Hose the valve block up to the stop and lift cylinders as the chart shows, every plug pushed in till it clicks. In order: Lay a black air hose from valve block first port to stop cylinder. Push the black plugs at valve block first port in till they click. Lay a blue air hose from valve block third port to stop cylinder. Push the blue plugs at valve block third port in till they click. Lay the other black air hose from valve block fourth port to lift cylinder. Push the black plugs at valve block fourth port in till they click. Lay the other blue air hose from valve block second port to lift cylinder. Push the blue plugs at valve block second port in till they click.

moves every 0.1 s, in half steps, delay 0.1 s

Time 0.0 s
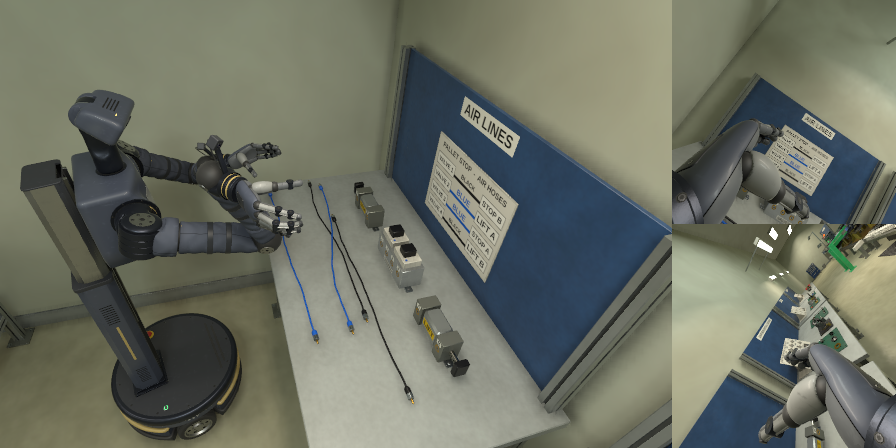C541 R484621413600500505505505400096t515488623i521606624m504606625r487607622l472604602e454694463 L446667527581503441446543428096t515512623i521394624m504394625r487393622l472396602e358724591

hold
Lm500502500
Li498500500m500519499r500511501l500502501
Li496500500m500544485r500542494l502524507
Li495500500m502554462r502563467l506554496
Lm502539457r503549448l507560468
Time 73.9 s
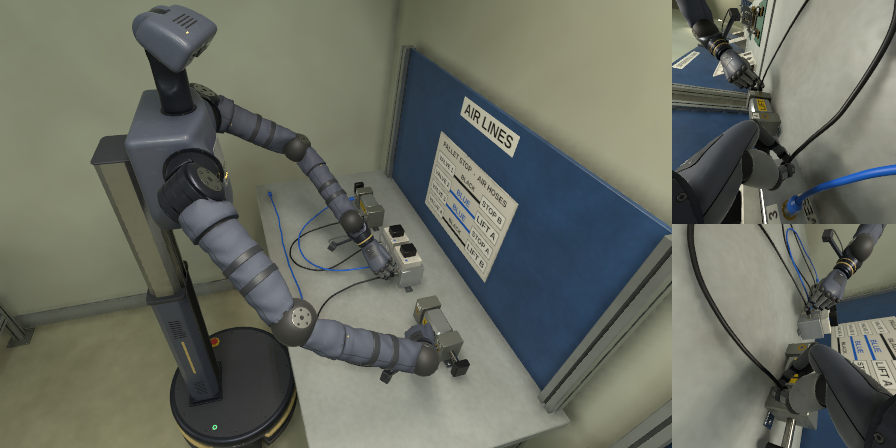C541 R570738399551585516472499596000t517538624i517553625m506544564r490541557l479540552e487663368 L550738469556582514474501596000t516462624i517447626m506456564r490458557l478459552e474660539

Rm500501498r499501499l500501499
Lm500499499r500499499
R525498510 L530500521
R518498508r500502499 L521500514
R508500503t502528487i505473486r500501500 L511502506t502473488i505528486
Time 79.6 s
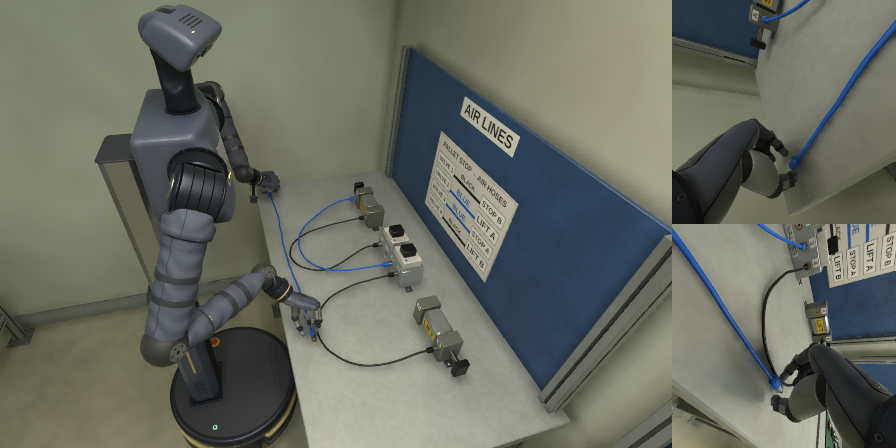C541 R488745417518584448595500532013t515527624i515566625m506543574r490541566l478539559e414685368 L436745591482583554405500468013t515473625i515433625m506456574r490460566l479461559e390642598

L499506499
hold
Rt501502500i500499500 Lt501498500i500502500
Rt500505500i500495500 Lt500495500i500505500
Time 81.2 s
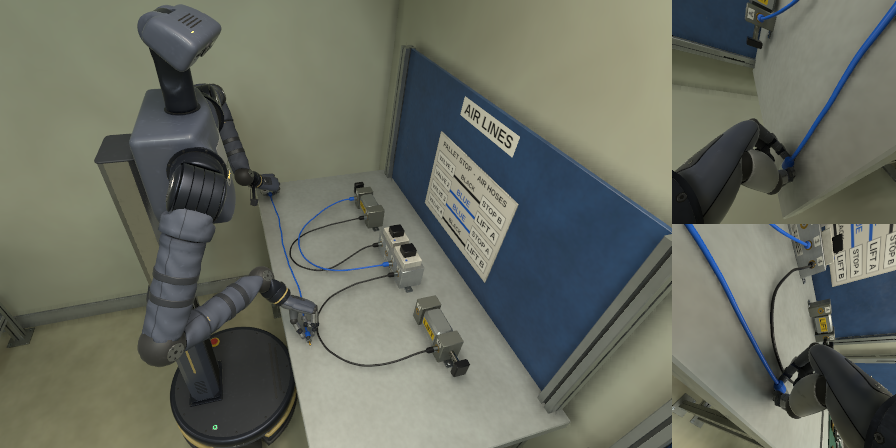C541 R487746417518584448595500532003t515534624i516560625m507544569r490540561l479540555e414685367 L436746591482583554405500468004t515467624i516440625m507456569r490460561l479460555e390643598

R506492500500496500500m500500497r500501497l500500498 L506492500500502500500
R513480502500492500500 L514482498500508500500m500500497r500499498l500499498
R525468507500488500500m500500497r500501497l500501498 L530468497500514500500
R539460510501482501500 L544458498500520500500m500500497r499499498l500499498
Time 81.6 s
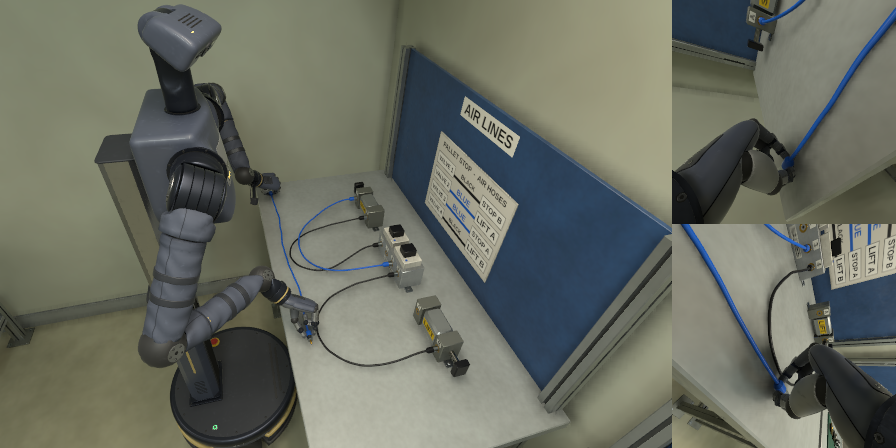C541 R489743417520584449593500536003t515534624i516560625m507544565r490541558l479540553e416684365 L438744591484583554404500472004t515467624i516440626m507456565r490459558l479460553e390640599

R559456514501478501500 L562456500500524500500
R576456520500476500500t501508498m500501499r499501499l500501499 L582456501500526500500
R587460524500476500500 L593460501500524500500m500499499r500498499l500499499
R592466524500478500500e584502497 L599466505500522500500
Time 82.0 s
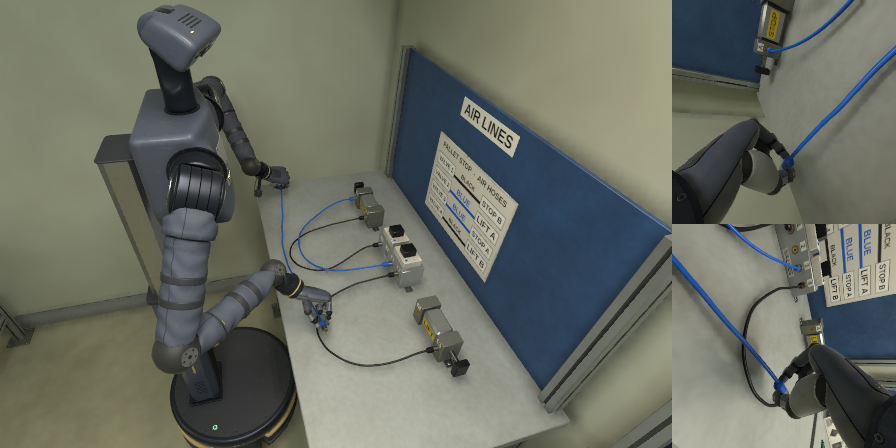C541 R503734421527584453586501551004t515533624i516560625m507544563r490542556l478542551e429685363 L453734591494582556401500489004t515467624i515440626m507456563r490459556l478459551e391636600

R592474524500480500500t501510497i501491497r500501500e583500502 L600474506500522500500
R594478526500482500500t502512496i502489496e579500509 L600478506500520500500t502490497i502510496
R592482524503480500500t501514495i502487495 L601482498500520500500t502488497i502512496
R588484522501478499500t502516495i503485495 L601484486499524499500t502486495i503514495
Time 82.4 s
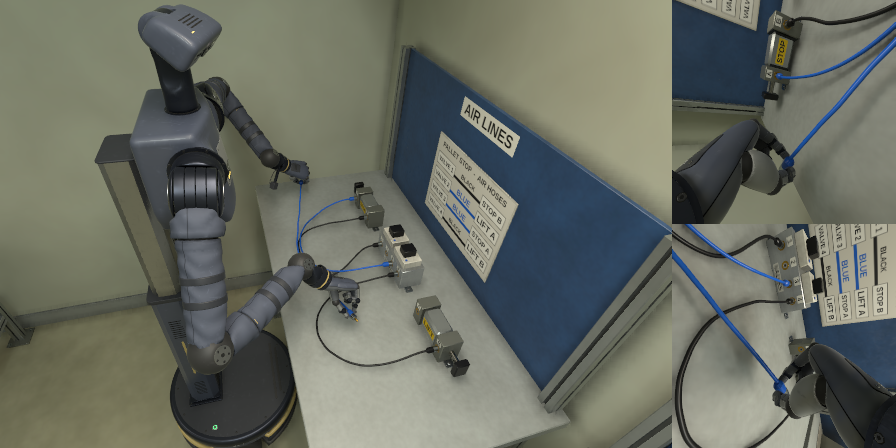C541 R523729427534584457578501563004t515534624i516560625m507545563r490543556l478542551e447684365 L475729592502582557400500505004t515467624i516440625m507455562r490457556l478458551e397640600

R578486518501476499500t502518494i503483494 L596486469499526499500t502484495i503516495
R570488515500474500500t502519493i503482493 L588486455500528500500t502482493i503518493
R559490511501472501500 L579488439500530500500t502481493i502519492
R549492507501470501500 L573492428499530499500
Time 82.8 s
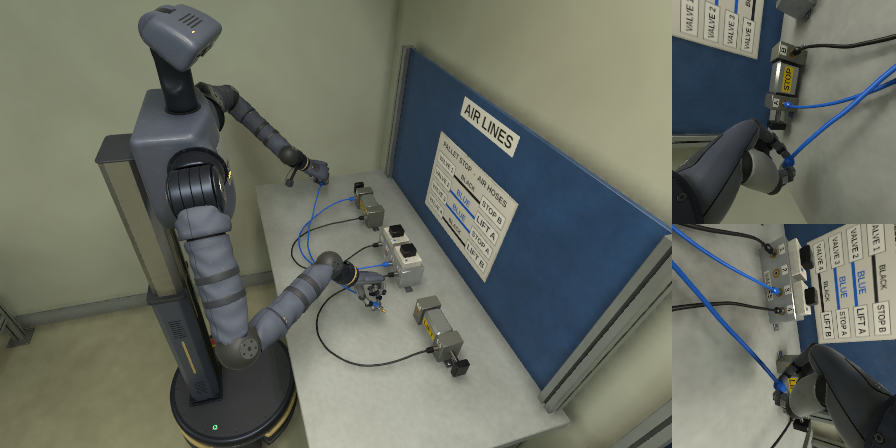C541 R540726431541584464565501576003t515535624i516560625m507545563r490543556l478542551e459680364 L496726584513582555403499524003t515466624i517440626m507455562r490457556l478458551e406647598

R540494502501470499500 L565494419499530499500t502485495i502515494e553526487
R533496500501472499500 L559496416500532500500t502491497i502509497e554522486
R525498501501472499500 L552496412500532500500t501492498i501508498e553522484
R521498500501470501500 L545498407499530499500e550522481
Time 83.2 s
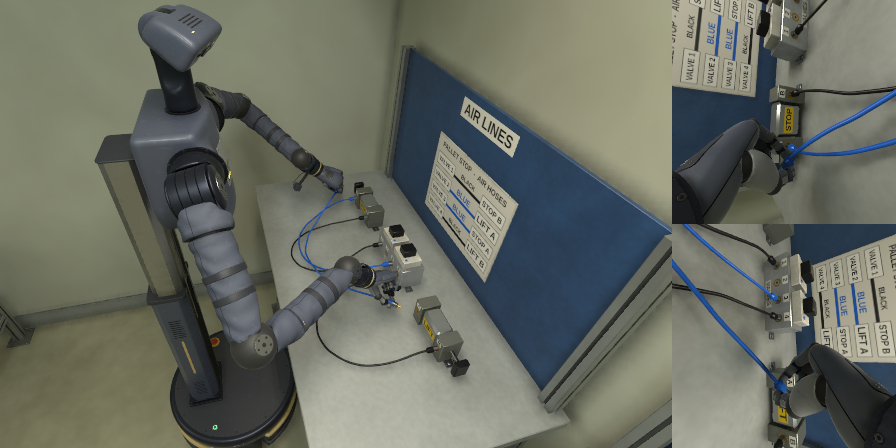C541 R549725432548584474547501588003t515535624i516560625m507545563r490543556l478542551e467673361 L510725567526583550411499546004t515466624i516440625m507455562r490457556l478458551e418652595

R516500496501470501500t503517494 L541498406499530499500
R513498494500472500500i503483493 L538500405500530500500t502492498
R507502493500474500500t503518493i503482493 L534500404500530500500
R506500495500474500500t503518494 L533500402500528500500
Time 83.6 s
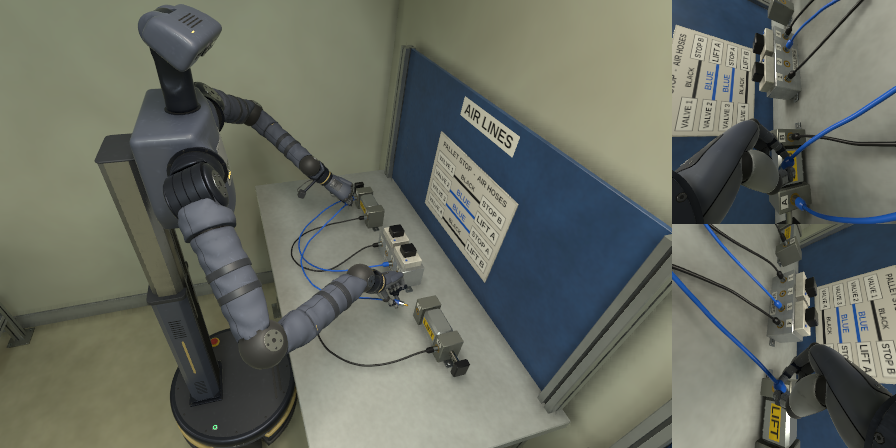C541 R552725432552584485527501596003t515534624i516560625m507545563r490543556l478542551e472665356 L519725546536582543424500565004t515467624i515440626m507455562r490457556l478458551e429657590

R506502495501472501500t502512496i502488496r500500499 L533502402500528500500
R507504493501472501500t501508498i501492498 L534504404499530499500e562510465
R509506492500472500500t501510497i501490497 L534506404497530500500
R509508495500472500500t502508498i501492498 L534508404499528501500t501490497i502510497
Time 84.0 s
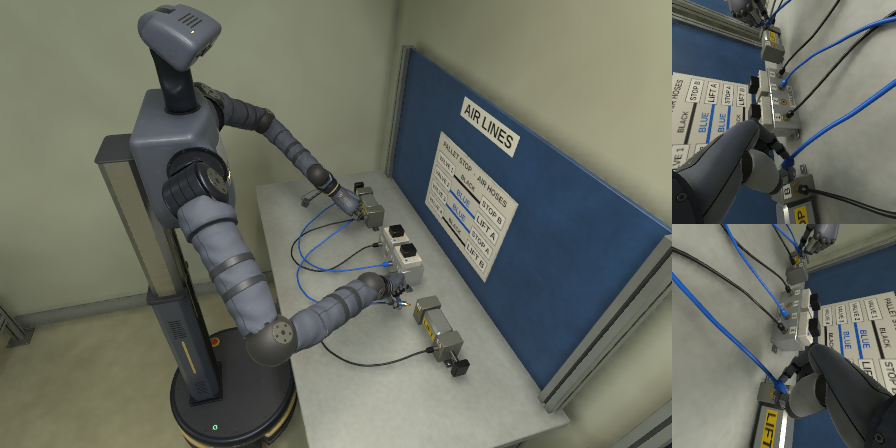C541 R554726431554584496507501600004t515534624i516561625m507545563r490543556l478542551e478657354 L527725524545582534440500580004t515467624i516440626m507455562r490457556l478458551e442659582

R509512495500472500500 L534512404500530500500t501488496i502512496
R509518495501472501500 L535516405500530500500t501486495i502514495
R511528498501472501500 L538524411500530500500t502484495i502516494
R516536499500472500500 L538536417499528499500t502482494i503518493
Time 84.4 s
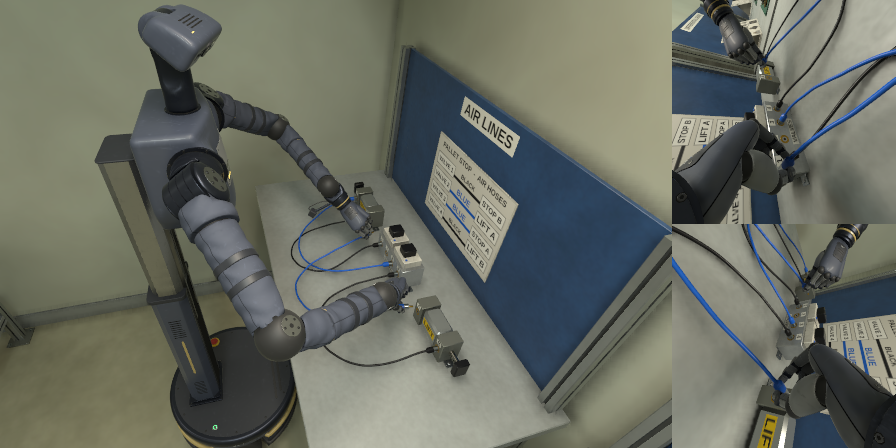C541 R556729430554584507486501599004t516534624i516561625m507545563r490543556l478542551e480658357 L535729503551582524459499591004t515466624i516440625m507455562r490457556l478458551e456660570

R514540501500478500500 L532540441499522499500t503481493i504519492
R510536502500488500500 L518534470499512501500
R504522502 L509520492499506501500
R499506501500498500500 Lt502485495i500515494
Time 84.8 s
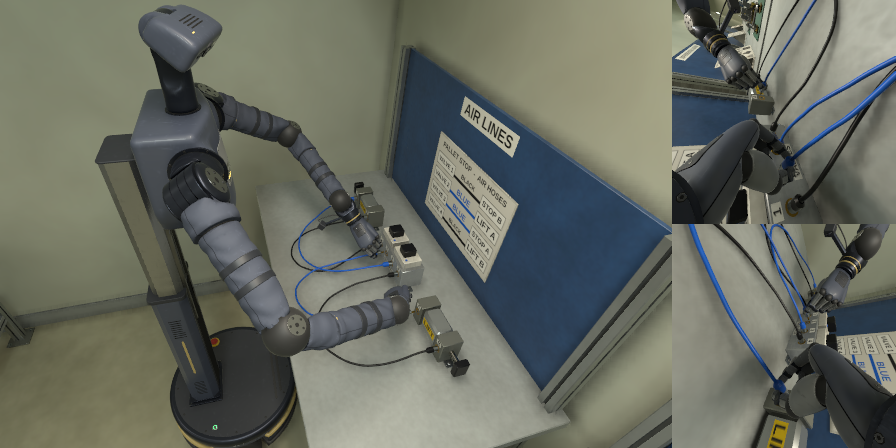C541 R559737430552584514473500596004t516534624i516561625m507545563r490543556l478542551e481664363 L541736492554583517471500596003t515466624i518441625m507455562r490457556l478458551e464660562

L499500501t502491497i498509497
R500500500 Lt502492498i499508498
Rt500508497 L500500500
hold
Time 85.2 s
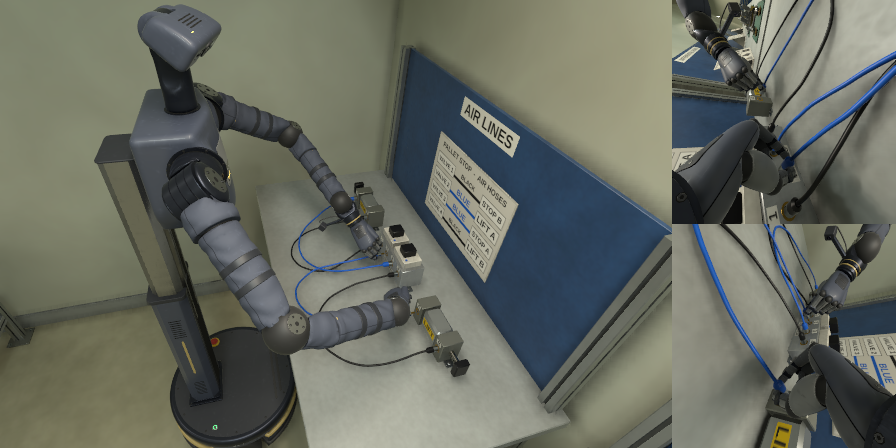C541 R559738430552584515473500596004t516534624i516561625m507545563r490543556l478542551e481664363 L541737492554583516472500596004t515467624i515440626m507455562r490457556l478458551e464660562

hold
R501498504 L501502501
R504498504 L501504501
R507498505 L507502502
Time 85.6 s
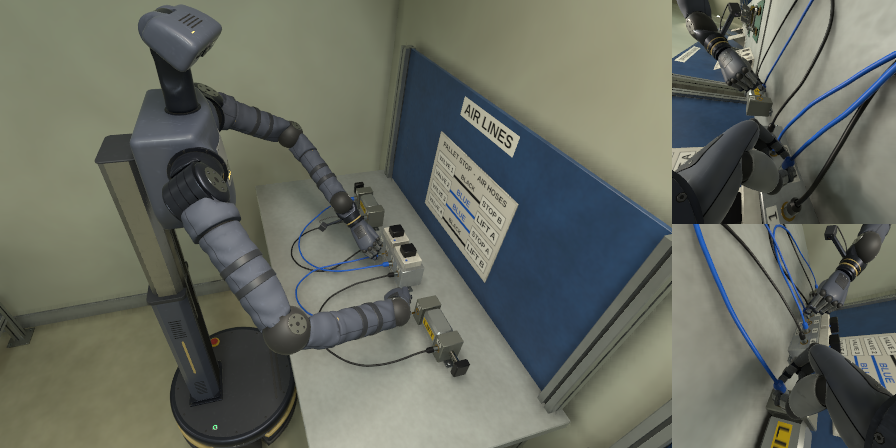C541 R559737431552584515473500596004t515534624i516561626m507545563r490543556l478542551e482664364 L541737492554583516472500596004t515467624i515440626m507455562r490457556l478458551e464660561

R510498502 L508502503
R511498501499496501500 L511498503500500503500
R513498499499492501500 L508498503498502507500
R510498499498490504500 L508496503497502508500
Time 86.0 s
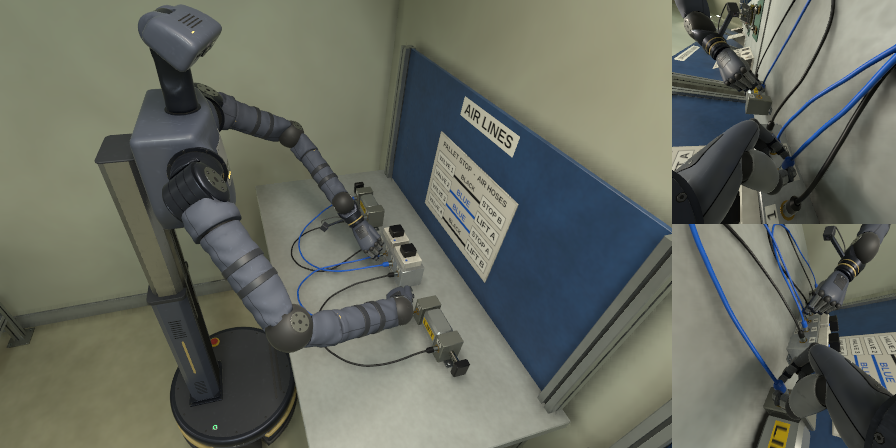C541 R561737431551585515471501596004t515534624i516561626m507545563r490543556l478542551e484665366 L543737493553584515472500596004t515467624i515440626m507455562r490457556l478458551e467656560

R509498498500488506500 L508496506498500507500
Rt500509498i501490497 L507496505500500506500
R504498502499498501500t500511497i501488496 Lt501489497i502511496
R504500502t500513496i502486495 L503500503500500500500t501487496i502513495
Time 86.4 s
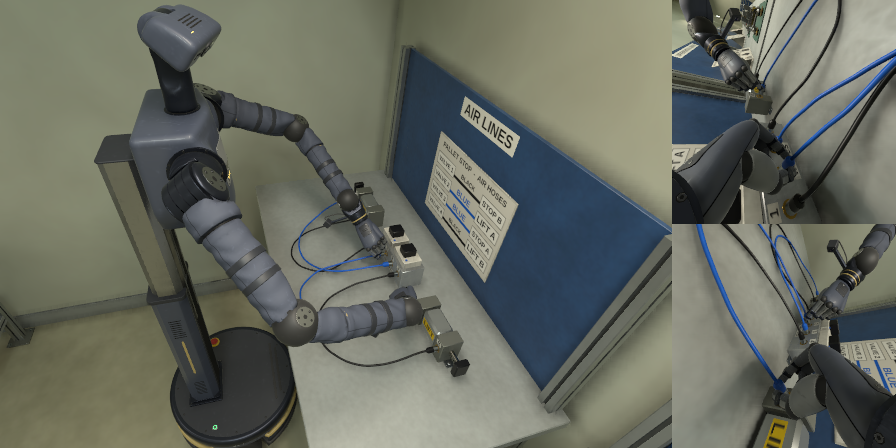C541 R562737431548586518465500594004t515534624i515561625m507545563r490543556l478542551e486664369 L544737493549586514473500596004t516467624i516440626m507455562r490457556l478458551e470651559

Rt501515495i503484494 Lt501485495i502514495
Rt501517494i503483493 Lt501483494i502516494
Rt501519494i503481493 Lt502481493i503518493
Rt502522492i504478491 Lt502477491i504522491
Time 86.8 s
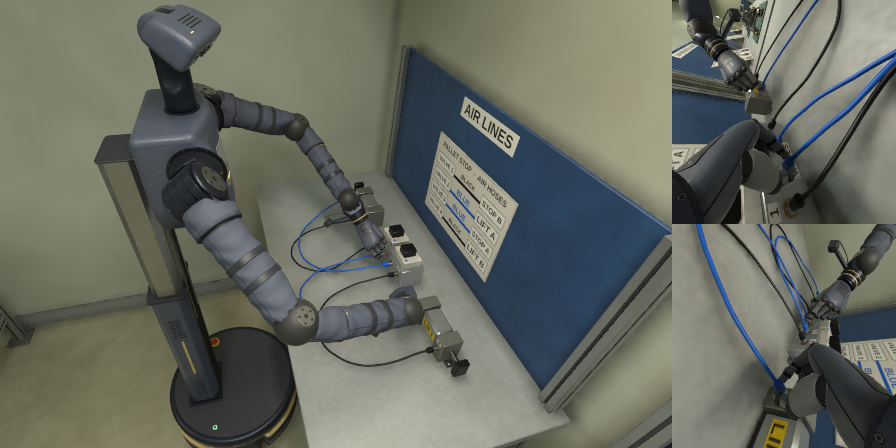C541 R562737431547586518465500594003t516534624i516560625m507545563r490543556l478542551e486664369 L544737494549586514473500596004t515466624i516440625m507455562r490457556l478458551e470652559

Rt503529487i506472486 L504500502t504471487i506528486
R506502500t502530486i503471485 L507500502t504470486i506529485
R507502505i501471485 L510500505t503470486i506530485
R513500505 L512500508
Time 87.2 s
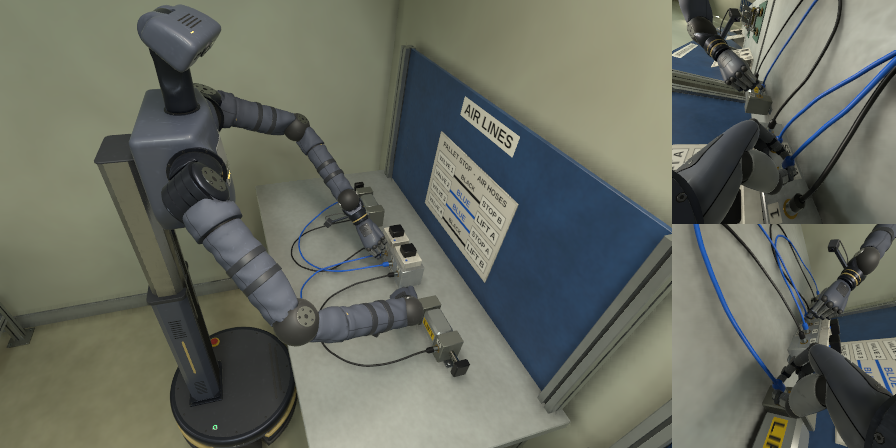C541 R562737430547586517465500594002t516535624i517560625m507545563r490543556l478542551e486665369 L544737493549586514473500596003t516465624i516441625m507455562r490457556l478458551e471651559

R517500506 L517502509
R520500507 L519502509
hold
L512502508
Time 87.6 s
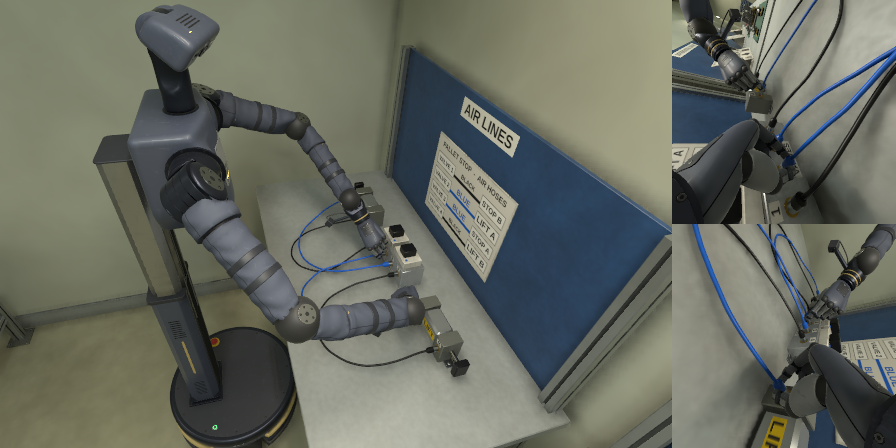C541 R564737431547586518465500594002t516535624i517560625m507545563r490543556l478542551e487665371 L546737494549586514473500596003t517465624i516441625m507455562r490457556l478458551e472649557

hold
hold
R507500502t501515495i502484494 L507502505t500484495i502516494
R503500500t499500500i500499500e500494492 L503502500t501500500i500501500
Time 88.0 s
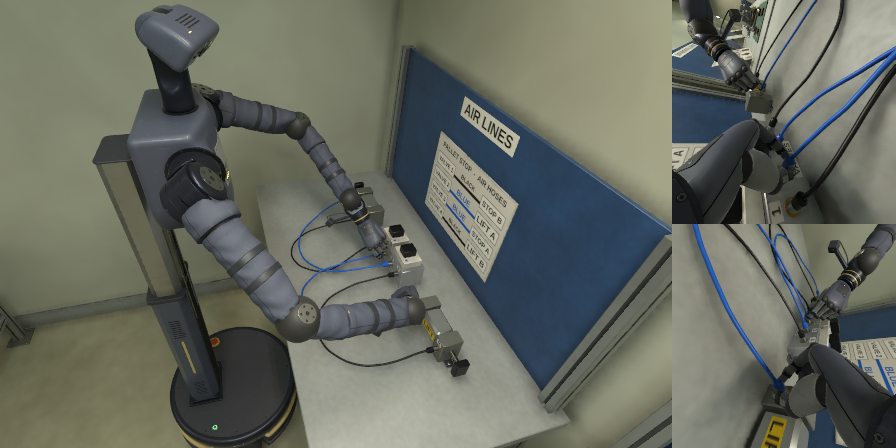C541 R564737431547586518465500593002t516535624i517560625m507545563r490543556l478542551e487665371 L546737494549586514473500596003t517465624i516441625m507455562r490457556l478458551e472650558

R500502500501502499500t500499500i500501500 L500502500t500501500i500499500
R499502499500504497500t500498500i500502500 L497502500500500497500t500502500i500497500
R492504497502506496500t500498500i500502500 L489504497500500494500t500502500
R483506496502508496500t500501500i500499500 L483506496502498493500t500499500i500501500
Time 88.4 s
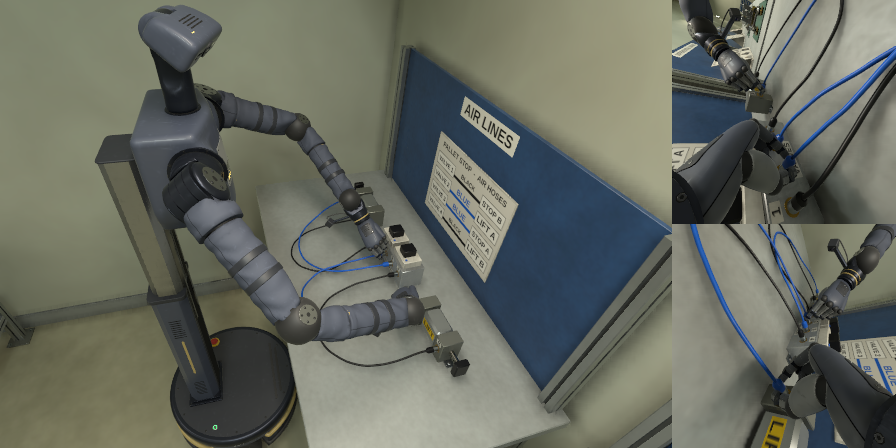C541 R564737431549586517466501594006t516532624i516563626m507545563r490543556l478542551e486664368 L545737494550585514473500596007t517468624i516437625m507455562r490457556l478458551e469654560

R479506495502510496500 L480506493502498493500
R480504496502508496500t499503500i499496500m499499512r500497511l501497509 L483504496502498493500t498496500i500504500m499502512r500503510l501503509
Rt499504500i499499500 Lt498496500i500506500
Rt499504500r500499508 L500500500500500497500t498496500i500505500r500501508
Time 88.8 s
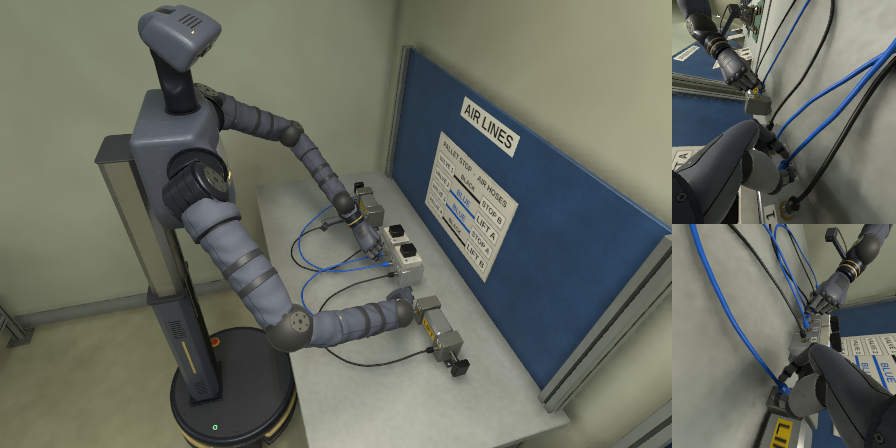C541 R560738430552584515472500596003t516534624i516561626m506543569r490540562l479539556e482665364 L542738493554583516472500596002t516466624i516440626m506457569r490460561l479461555e464660561

Rt499504500 L501500501t500496500i501506500
R500500500t500504500 Lt500497499i501505499
R500498500t500508497i501489497m500500499r500500499l500500499 Lt501489496i502512495m500500498r500500498l500500498
R504500502t501517493i503480493m500500497r500500497l500500497 L504500502t502479492i504522491m500500497r500500497
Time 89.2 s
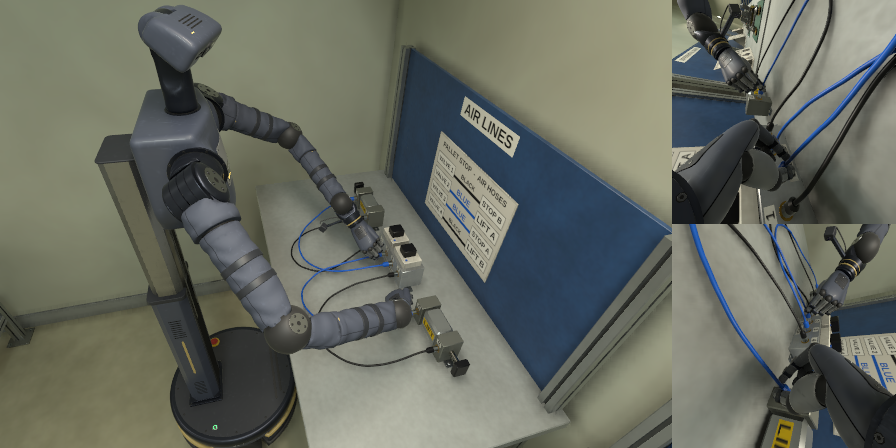C541 R560738430552584515472500596000t516538625i516561626m506544575r490540566l479539560e482664364 L542738493555582516472500596000t515464624i516444626m506457574r490460566l479461559e463661561

R506500503t501514494i503484494l501500497 L506500503t502476491i504523490m501500497r500500497l501500497
R508498503t501512495m500500497r500500497l501501497 L508500503t503476490i505524489m501500497r500500497
R513498505t501514495i503484494m500500497r500500497l501501497 L514500506t503474489i505526487m500500497r500500497l501499497
R518498505t501517493i503482493m500500497r500500497 L519498509t503473488i506527486m500500497r500500497
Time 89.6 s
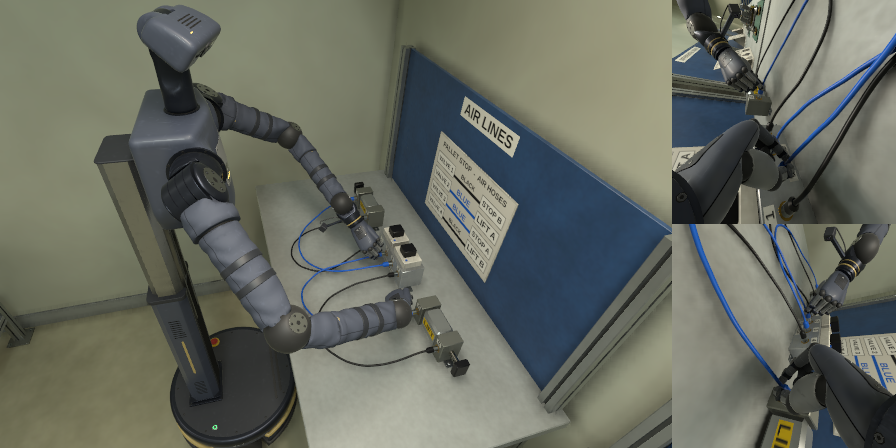C541 R560738430552584515472500596000t517539623i517557625m506544571r490540562l479539556e483665365 L542738493554582515472500596000t516462624i516446625m507457570r490460562l479461556e464660561

R522498507t501520492i503480491m500500497r500500497l500500498 L525498512m500500497r500500497l500500498
R527498508t500522490i501477489m500500497r500501497l500500498 L529498514i505527486m500500497r500499497l500500498
R529498508t500525489i503475488m500500497l500501498 L535498517m500500497l500500498
R535496506m500500497r500501498 L536498519
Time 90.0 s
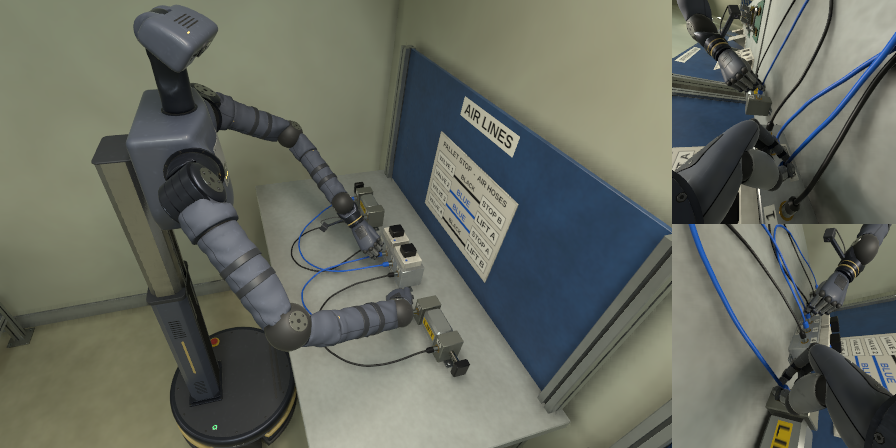C541 R560738430551584515471500596000t519540623i518556624m506544567r490541559l479540553e484665367 L542738493554583515473501596000t517462624i517446625m507457566r490459558l479460553e466658560

Rm500500497r500501498l500501499 L535500517m500499498r499499498l500499499
Rl500501499
Rm500501498r499501499
Lm500499499r500498499l500499499
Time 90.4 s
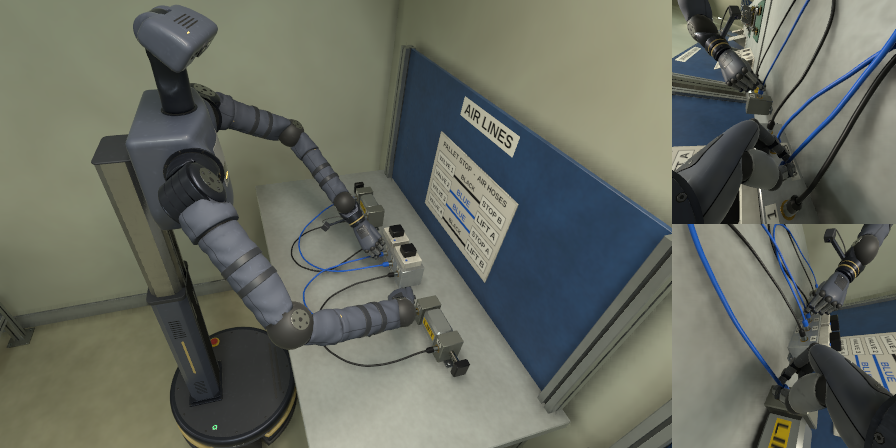C541 R562738430551584515471500596000t519540623i517556625m506544564r490542557l478541551e484665368 L544738493554583515473501596000t517462624i517446625m507456564r490458556l478459552e466658560

L526500517
R517498504 L518500511
R510498502r500501499 L510502505
R507500502t499516493i502484493m500500502r500500501l500500501 L506502503t500482492i502518491m500501502r500501502l500501501
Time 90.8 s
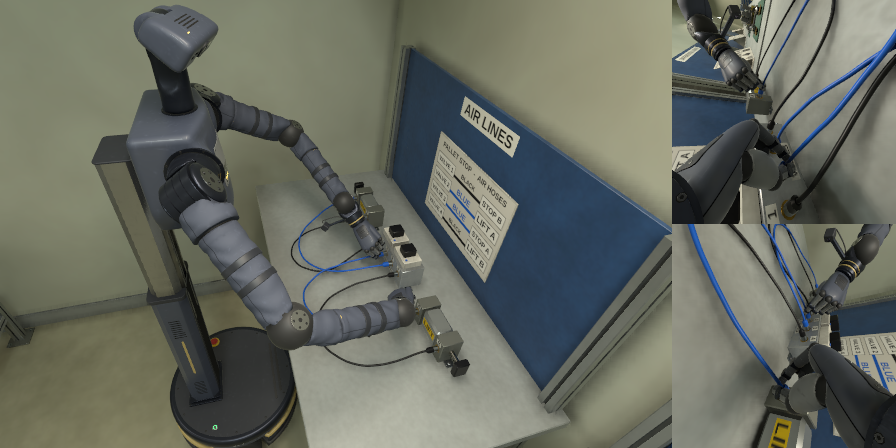C541 R561738430552584515471500596000t518540623i517556625m506545563r490542556l478542551e484665367 L543738493554583515472501596000t517461624i517446625m507455563r490457556l478458551e465659560

R503500500t498500498i500498498m500499504r500499504l501498503 L501500501t499498498i500501498m500502507r500501504l501502506
R500500500t497489501i498509501m500497508r500499506l501498507 L499502501t497510500i496489500m500501506r500504507l501502505
R499498499t497488501i498511501m500499508r500499505 L496500498t496512501i494487500m500501508r500502507
R496494498t497488501i498511501m500500506r500500502 L494494497t498512501i496487500m500500506r500501505l500500502
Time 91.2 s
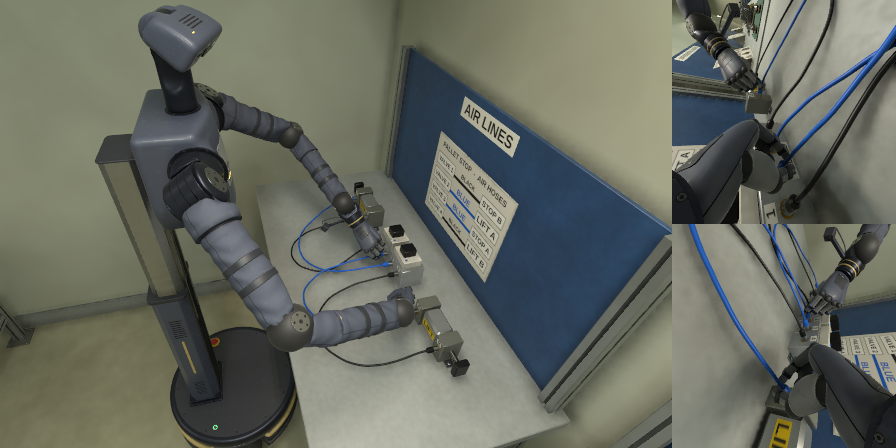C541 R562738430552584515472500596006t516532624i516563625m506543571r490541562l479539557e483665365 L543738494555582516472500596006t515468624i516438625m507457571r490460563l479461556e464660561

R492492497t499495500i499505500m500501503r500500502l500500502 L490490495t499505500i498495500m500500502r500499503
R487478495500502500500i500501500m500500502r500500502 L487476495t500501500i500499500m500500501r500500502l500500502
R482458495t500499500i500501500m500500501r500500502e494468467 L483458496t500502500i500499500
R469436493500500500500r500500502e488452451 L471436492l500500502
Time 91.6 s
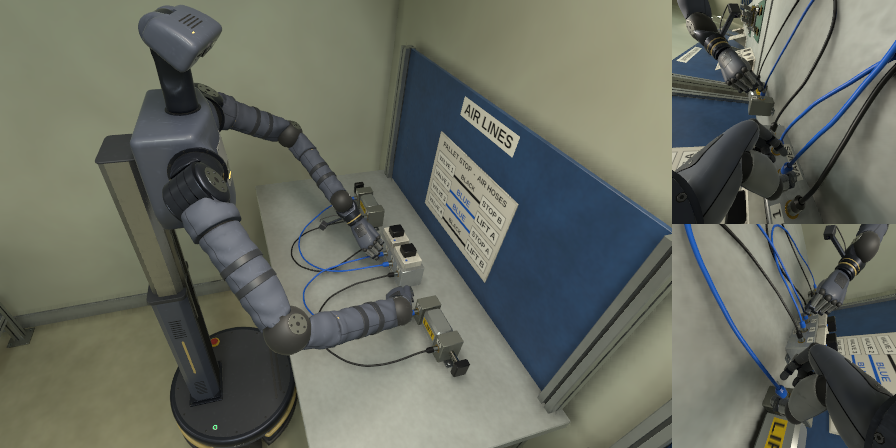C541 R559733429552584515473500596014t515526624i515568625m506543574r490541564l479539559e481661361 L541733492555582516472500596014t515474624i515433625m507457574r490460566l478461558e463659564

R457420488t500495500i500505500e479444441 L455422487t500505500i500495500e490470539
R441420483r500499501e470440438 L441420483l501500501e487474539
R431426481t500496500i500504500 L431426481t500505500i500495500
R424436480t500493500i499507500 L426436478t500507500i500493500
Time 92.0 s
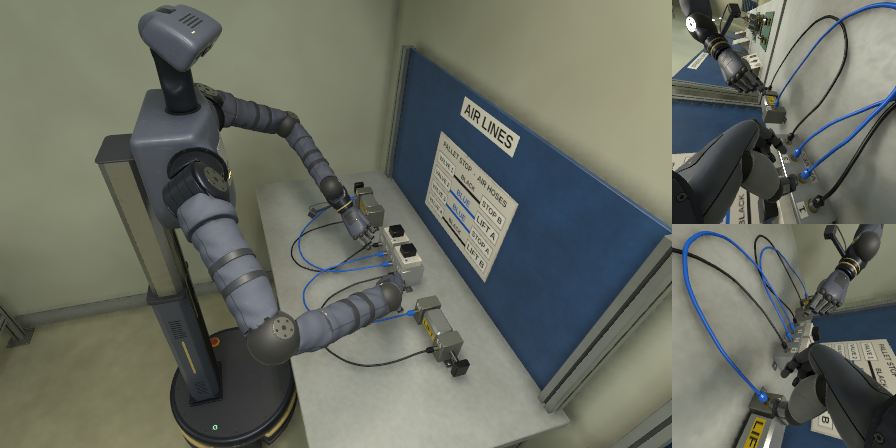C541 R547717426553584514473501596021t515522624i515572625m506543574r490540566l479539559e475648348 L529716489555582515472501596021t515479624i515428625m507457574r490460566l479461560e459654572

R426444478t500496500i499504500 L426446478t500505500i500496500
R443460485t500493500i500506500 L441462483t500506500i500494500
R464478490 L464476490
R485492495 L483490496
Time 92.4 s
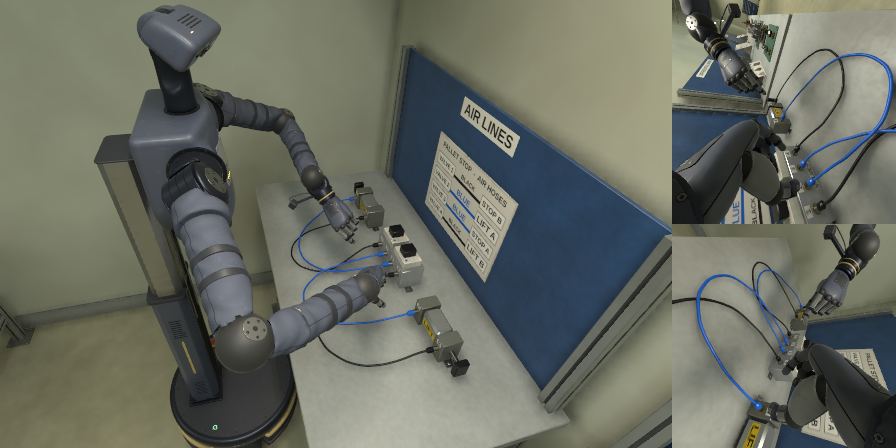C541 R534707423553584515473500596032t515514624i515579625m506543574r490540566l479539559e468638340 L516707485555582516472501596032t514486624i515420625m507457574r490460566l479461560e456654575

hold
hold
hold
R499500501
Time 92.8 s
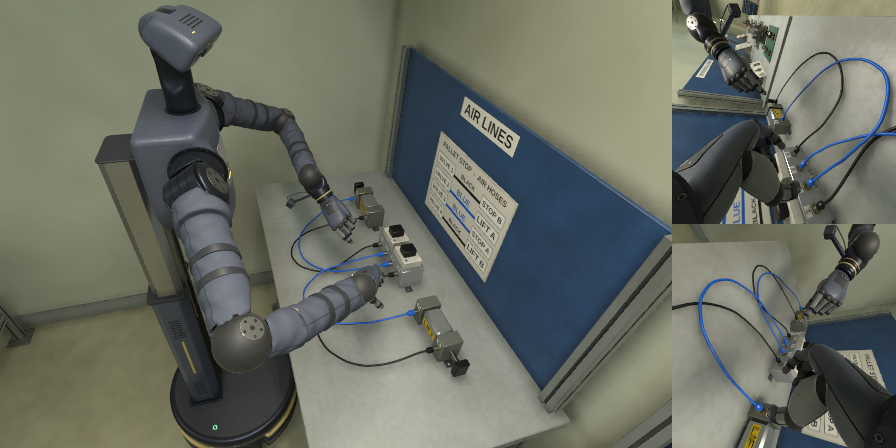C541 R534707422552584515473500596033t515513624i515580625m506543574r490540566l479539559e467637339 L516707485555582516472500596033t514486624i515420625m507457574r490460566l479461560e456654575

hold
hold
R500500500
hold
hold
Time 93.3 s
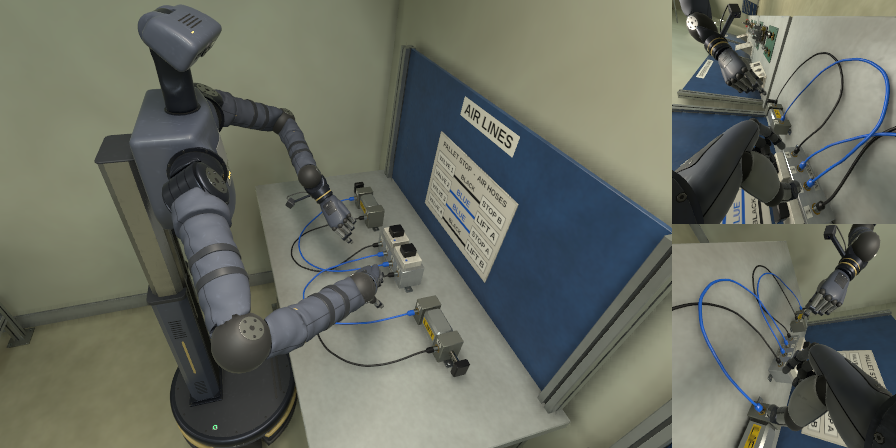C541 R534707423552584515473500596033t515513624i515580625m506543574r490540566l479539559e467637339 L516707485555582516472500596033t514486624i515420625m507457574r490460566l479461560e456654575

hold
hold
hold
hold
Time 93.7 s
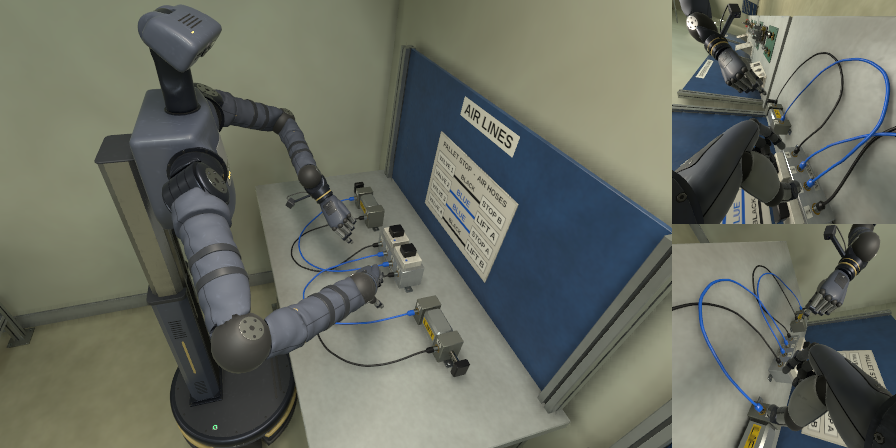C541 R534707422552584515473500596033t515513624i515580625m506543574r490540566l479539559e467637339 L516707485555582516472500596033t514486624i515420625m507457574r490460566l479461560e456654575

hold
hold
hold
hold
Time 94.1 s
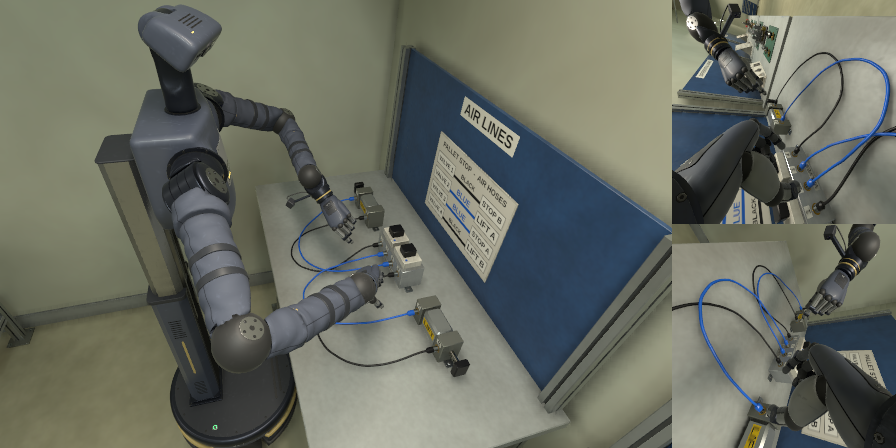C541 R534707422552584515473500596033t515513624i515580625m506543574r490540566l479539559e467637339 L516707485555582516472500596033t514486624i515420625m507457574r490460566l479461560e456654575

done
